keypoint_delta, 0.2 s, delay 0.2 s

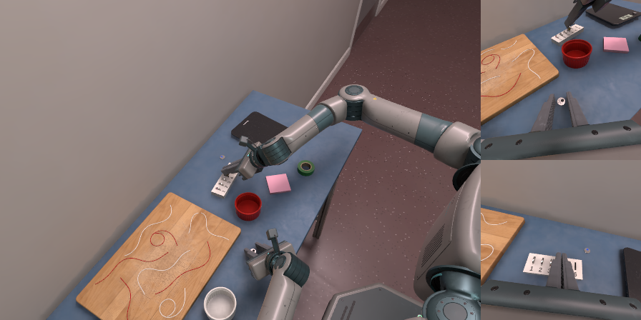R -69 1001 809, -63 71 30, 42 0 91, 2. L 22 1032 516, -34 73 59, 87 0 50, 29. Base. Camera 1049, -1 76 65, 100 2 0

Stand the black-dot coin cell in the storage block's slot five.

R499499500499500496503500504 L500501500495500499503500503 B500500500
